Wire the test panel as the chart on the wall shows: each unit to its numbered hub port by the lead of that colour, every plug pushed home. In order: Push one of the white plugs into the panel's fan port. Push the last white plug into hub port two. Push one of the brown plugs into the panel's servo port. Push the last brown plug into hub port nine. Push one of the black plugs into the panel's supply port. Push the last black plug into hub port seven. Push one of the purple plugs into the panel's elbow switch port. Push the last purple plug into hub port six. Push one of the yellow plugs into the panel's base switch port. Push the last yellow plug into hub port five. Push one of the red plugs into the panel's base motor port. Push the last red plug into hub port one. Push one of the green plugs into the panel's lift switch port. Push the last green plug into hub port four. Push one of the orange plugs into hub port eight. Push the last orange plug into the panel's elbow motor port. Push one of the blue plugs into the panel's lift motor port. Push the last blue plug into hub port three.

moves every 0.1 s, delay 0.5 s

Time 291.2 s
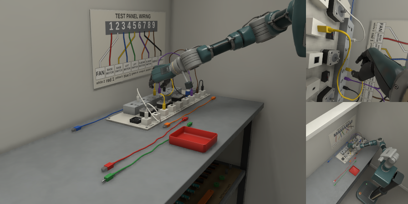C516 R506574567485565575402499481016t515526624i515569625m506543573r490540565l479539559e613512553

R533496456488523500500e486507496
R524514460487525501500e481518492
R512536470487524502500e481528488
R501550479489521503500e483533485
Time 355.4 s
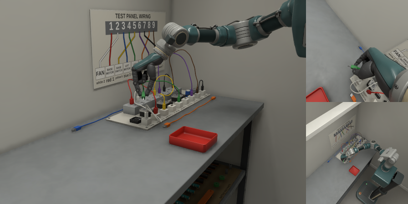C516 R492559495498600491400499502001t515534624i516556626m507545563r490542556l478542551e588516543

R515493553524494501500e527489511
R512500553525494503500e528495509
R506513549524494504500e523505505
R498529543523495503500e513514501
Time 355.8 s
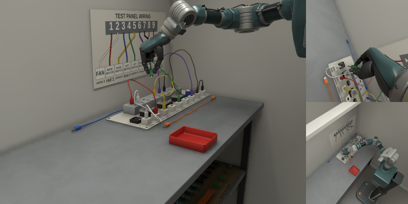C516 R499547517497596529400499493001t515534624i516556626m507545563r490542556l478542551e595504550

R492540539519496503500e503519497
R489544538512497502500e500519496
R490543539506498501500
R491540539
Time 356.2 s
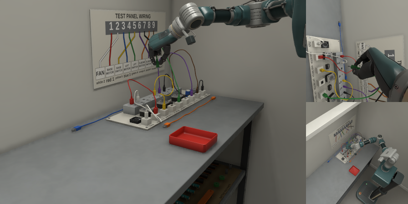C516 R504547542489579560401499484001t515534624i516556626m507545563r490542556l478542551e606502554

R493535535
R494530528500500501500
R496524519
R497518510
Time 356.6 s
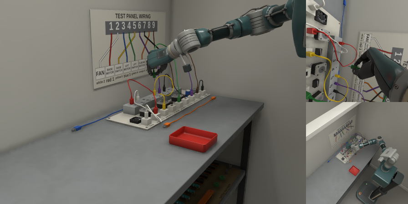C516 R499564560485565574402500480001t515534624i516556626m507545563r490542556l478542551e607509552

R499511504
hold
R500500498
hold
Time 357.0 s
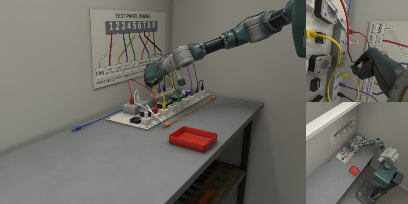C516 R497578574484565574402500479001t515534624i516556626m507545563r490542556l478542551e604515550

hold
hold
hold
hold
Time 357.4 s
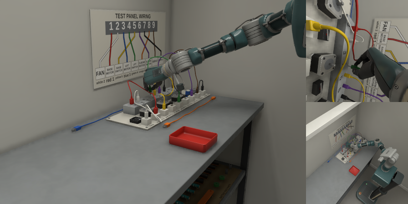C516 R496581575484565574402500479001t515534624i516556626m507545563r490542556l478542551e604517549

R500500498500500502500
R499500497500500503500
R499501497500500503500
R498500497499500503500
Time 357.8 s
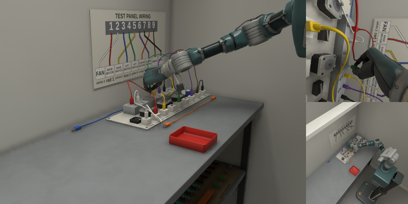C516 R496581575484565574402500479001t515534624i516556626m507545563r490542556l478542551e604517549

hold
R500499498
hold
hold
hold
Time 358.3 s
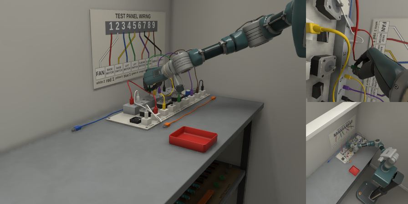C516 R495582574482565574402496480001t515534624i516556626m507545563r490542556l478542551e604519549

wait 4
R501501500
R501504500
R501506499
R500506499
hold
hold
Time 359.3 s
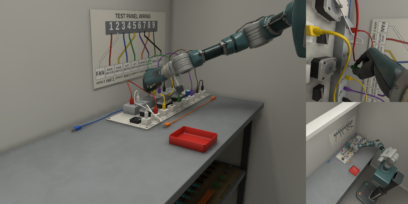C516 R495582574481565573402495480001t515534624i516556626m507545563r490542556l478542551e604519549

hold
R501501499501500500500
hold
hold
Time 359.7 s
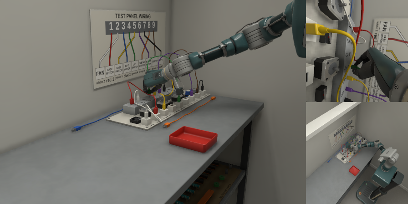C516 R495584575481565574402495480001t514534624i516556626m507545563r490542556l478542551e604520548

hold
R501502499
R501504499e497499500
R501505499
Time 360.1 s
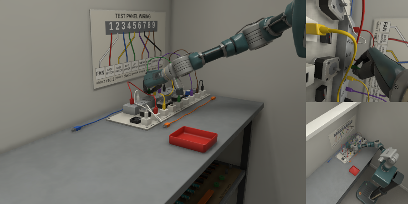C516 R495584575481565574402495480001t514534624i516556626m507545563r490542556l478542551e604521548

R501505499
hold
hold
R501503500
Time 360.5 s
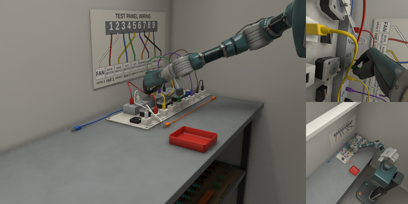C516 R495585574481564574402495479001t514534624i516556626m507545563r490542556l478542551e604520548

Rt503514496i503485494r500501500
R501505500499500501500t503519494i504480492
R501508500499500502500t503520493i504479491
R502509500499500503500
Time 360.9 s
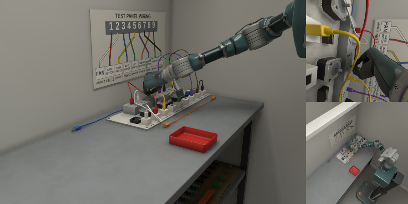C516 R495585574481564574402494480001t514534624i516556626m507545563r490542556l478542551e603521548

R502510500499500503500
hold
R502509501
R502509501
hold
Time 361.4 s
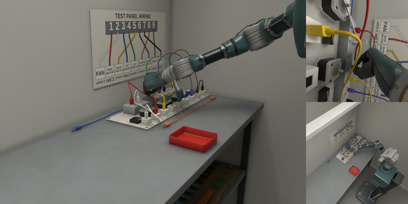C516 R495586574478564574403491479000t512535624i516555625m507545563r490543556l478542551e604522547

R501509501
hold
hold
hold
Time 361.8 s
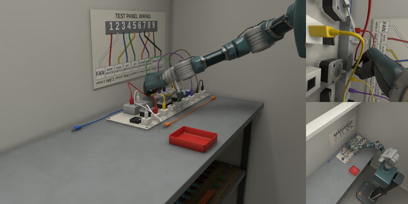C516 R495586574477564573403489479000t510536623i516556625m507545563r490543556l478542551e605524547

hold
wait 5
R502509501499500501500
R503510501498500504500
R504510501498500505500
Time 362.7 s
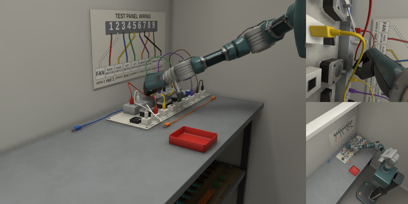C516 R495587574477564573403489479000t509536623i516556625m507545563r490543556l478542551e605524547

R504510501500500504500
R504510501500500504500
R504508502499500505500
R503508502497500503500
R502506503496500500500
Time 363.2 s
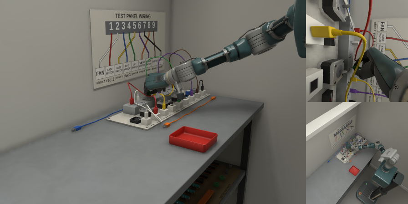C516 R496587574473564572404483480000t508536623i516556625m507545563r490543556l478542551e607526546

R502507503497500497500
R501508502500501495500
R501509502
R502510502501500499500
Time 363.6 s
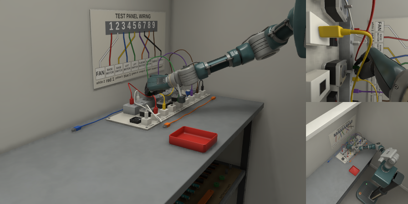C516 R496588574469563571405476479000t508536623i516556626m507545563r490543556l478542551e610530545

R503510502501500501500
hold
hold
R502508502
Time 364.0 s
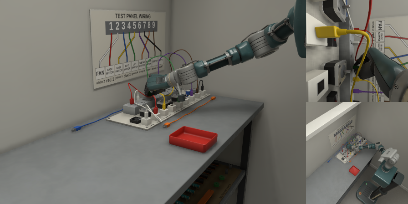C516 R496588574471565570404479480000t508536623i516556626m507545563r490543556l478542551e608528545

R502504502t508515495i503482492m500500501l500500501
R502500502t508505499i501493497m500498504r500499502l500499501
R502498502t507495501i499505499m500498509r500498505l501498505
R502497502t506493502i499508500m500499506r500497509l501498508
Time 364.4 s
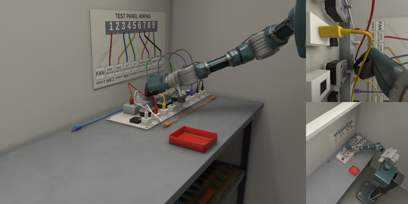C516 R496588574470563571405477479000t508537623i516556626m507545563r490543556l478542551e609530545

Rt505492501i499509500
R501496499t502495501i499507500m499500502
Ri500503500r500500502l500500502
Ri500500501m500500502
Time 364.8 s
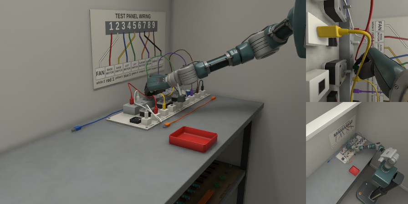C516 R496588574470564571405478480000t511535623i516557625m507543567r490542558l478540552e610529545

Rt500501500i500498500m500500502
hold
hold
R500500498
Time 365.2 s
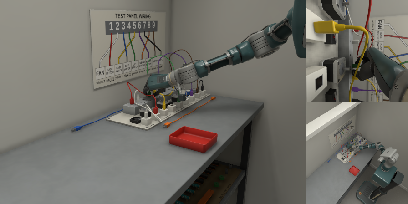C516 R497587575471564571404478480012t516528624i515566625m506543572r490540565l479539559e610528546

hold
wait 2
R501491490501500497500t500496500i500504500
R503483480501500495500
R505473471501500495500
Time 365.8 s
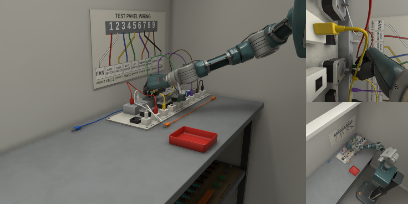C516 R496587575471564571404478480010t515529624i515565625m506543574r490540566l479539560e610528546

R509468464501501494500
R514462458500502494500e502478509
R521459455500503494500
R530459457498506493500
R538462463497508493500
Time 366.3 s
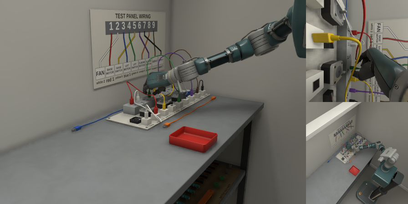C516 R497583569474565572404483480015t515526624i515568625m506543574r490540566l479539560e611523548

R546466471496510493500
R552472480494512494500e519484506
R556481496493514496500e531484506
R558491513493515498500e545485504
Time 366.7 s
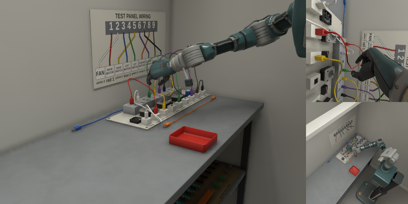C516 R505566551481567572402491483016t515525624i515568625m506543574r490540566l479539560e613515552

R556501529493514500500e556483500
R551509539494513500500e559480497
R547513543494512500500
R544514545494512501500
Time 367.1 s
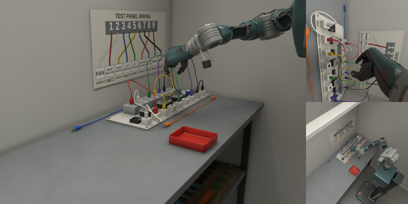C516 R526553541498573568400499498016t515525624i515568625m506543574r490540566l479539560e622509554

R541517547494512502500
R537520549495511502500
R529524552495511502500
R522528553495512502500
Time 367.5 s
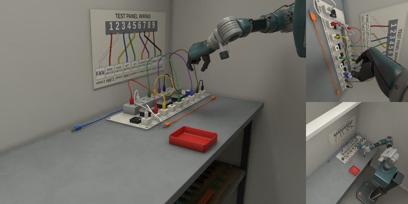C516 R550555554511579560402500518016t515525624i515568625m506543574r490540566l479539560e647501553

R516531553495512502500
R510532550495511502500
R507530542496509502500
R505526532498507503500
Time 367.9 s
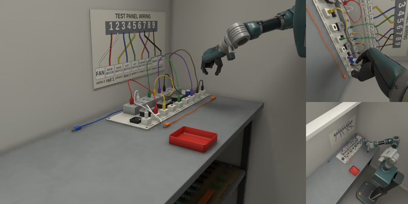C516 R567564575518585550406500534016t515525624i515568625m506543574r490540566l479539560e660495549

R503522517499505502500
R501517504499504501500
R500509499
R500502498
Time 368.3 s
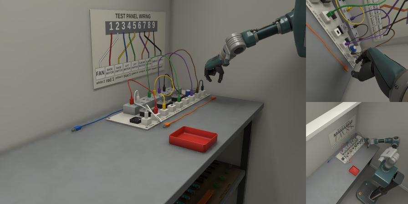C516 R574578598524589539413501550016t515525624i515568625m506543574r490540566l479539560e656499550

hold
hold
R499502499503500498500e494501502
R499507500507499496500
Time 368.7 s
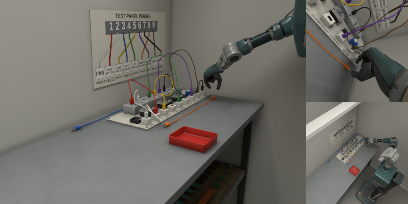C516 R575587605524591534418501557016t515525624i515568625m506543574r490540566l479539560e653503551

R499512500512499493500
R501516500515499490500
R499518500515499490500
R499519501513499491500
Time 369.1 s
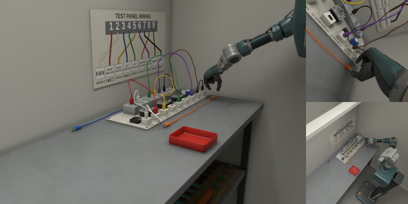C516 R575587605525590535418500557016t515525624i515568625m506543574r490540566l479539560e652503551

R500517500509499495500
R500513499504500498500
R501507498
R500502498
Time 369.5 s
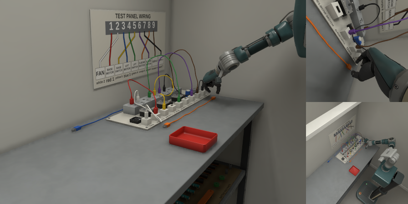C516 R575593607534579551417500555016t515525624i515568625m506543574r490540566l479539560e646509552

hold
hold
R501499499t500506500i500496500
R501498500
